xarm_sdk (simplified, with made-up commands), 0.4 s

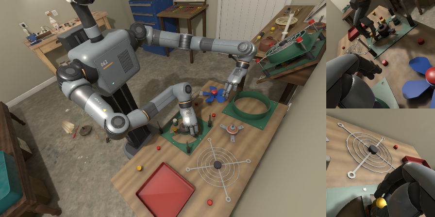R 524 13 50, 1 0 -100, 64 -77 1, 16, tips 18 33 121, 25 64 123, 6 66 123, -13 40 60. L 602 330 95, 1 0 -100, 13 99 0, 96, tips 17 13 122, 29 -106 123, 6 -107 125, -13 -40 67. Base. Camera 772 -377 731, -51 47 -72, 80 57 -20
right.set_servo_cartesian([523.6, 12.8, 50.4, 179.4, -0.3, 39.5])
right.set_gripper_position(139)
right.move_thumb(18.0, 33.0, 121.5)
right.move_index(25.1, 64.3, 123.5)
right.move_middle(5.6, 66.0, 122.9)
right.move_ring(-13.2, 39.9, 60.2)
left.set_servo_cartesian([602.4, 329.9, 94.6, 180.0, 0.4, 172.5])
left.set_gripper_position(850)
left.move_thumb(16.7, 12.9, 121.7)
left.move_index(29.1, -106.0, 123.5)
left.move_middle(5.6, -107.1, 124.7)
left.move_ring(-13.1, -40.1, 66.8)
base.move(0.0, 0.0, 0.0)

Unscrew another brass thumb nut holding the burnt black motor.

right.set_servo_cartesian([522.4, 11.3, 48.4, 179.3, 0.2, 64.3])
right.set_gripper_position(6)
right.move_thumb(20.1, 56.9, 112.7)
right.move_index(24.2, 51.8, 119.5)
right.move_middle(5.6, 53.7, 119.4)
right.move_ring(-13.2, 41.0, 57.5)
left.set_servo_cartesian([602.7, 329.4, 94.4, 180.0, 0.4, 172.5])
left.move_thumb(16.5, 13.0, 121.7)
left.move_index(29.2, -106.6, 123.1)
left.move_middle(5.6, -107.0, 124.7)
left.move_ring(-13.0, -39.9, 67.6)
